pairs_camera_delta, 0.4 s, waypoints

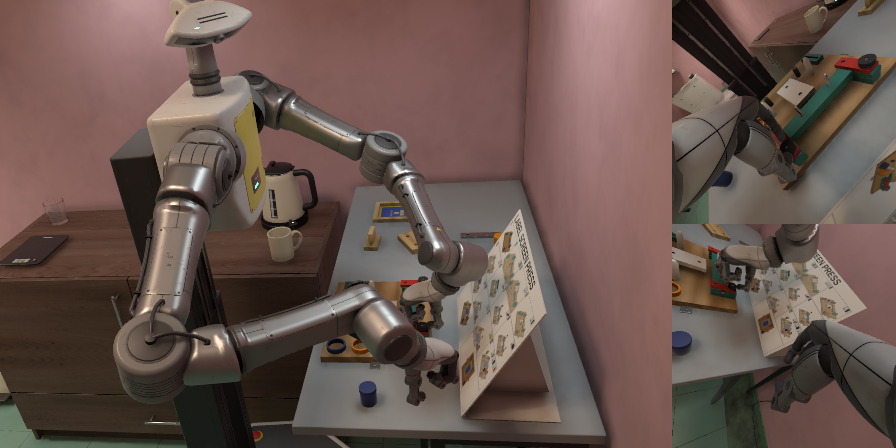R 170 304 1069, 11 89 45, 75 -37 54, 17, tips 16 27 122, 17 75 123, 7 47 80, -11 43 71. L 202 238 1382, 12 88 46, 90 11 -43, 10, tips 17 -33 122, 19 -70 123, 7 -48 68, -11 -46 60. Base. Camera 922, -11 -89 -45

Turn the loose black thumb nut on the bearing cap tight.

R: position x=+1 y=+0 z=+1 rotation rx=-0.1 ry=+0.0 rz=+0.0 thumb thumb_x=+1 thumb_y=+1 thumb_z=+0 index index_x=+0 index_y=+0 index_z=+0 middle middle_x=+0 middle_y=+0 middle_z=+0 ring ring_x=+0 ring_y=+0 ring_z=+0 | L: position x=+0 y=-1 z=+1 rotation rx=-6.4 ry=-47.6 rz=-24.3 grip=+6 thumb thumb_x=-1 thumb_y=+4 thumb_z=+0 index index_x=+0 index_y=-3 index_z=+0 middle middle_x=+0 middle_y=+1 middle_z=+6 ring ring_x=+0 ring_y=+2 ring_z=+6 | base forward=+0 left=+0 turn_left=+0.0
